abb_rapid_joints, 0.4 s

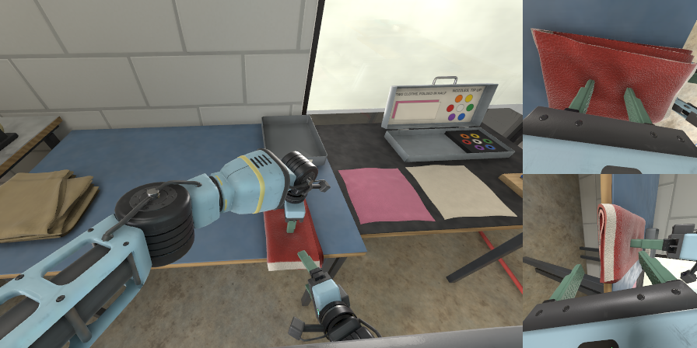R joints -11 10 -23 132 -21 -41 103, 355 -136 822, 85 17 -49, 46 22 86, 95. L joints 93 -15 -96 45 -101 78 -32, 508 -115 828, -1 0 -100, -100 6 1, 53. Torso joints 461. Base. Head -4 45. Camera 160 -6 1381, 71 -5 -71, -7 -100 0
T_ROB_R: MoveAbsJ [-11.5,10.2,-23.1,132.0,-21.2,-41.1,102.8], vmax, fine, tool0;
T_ROB_R: g_MoveTo 95.4;
T_ROB_L: MoveAbsJ [92.9,-15.4,-95.6,44.6,-100.6,78.1,-31.7], vmax, fine, tool0;
T_ROB_L: g_MoveTo 53.1;
Set_torso [461.0];
Set_base [0.0,0.0,0.0];
Set_head [-4.0,45.0];

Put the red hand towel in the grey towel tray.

T_ROB_R: MoveAbsJ [-10.2,9.8,-23.1,131.1,-20.8,-41.3,102.6], vmax, fine, tool0;
T_ROB_L: MoveAbsJ [92.7,-15.7,-95.6,44.2,-100.5,78.0,-31.8], vmax, fine, tool0;
Set_base [-0.2,0.0,0.0];
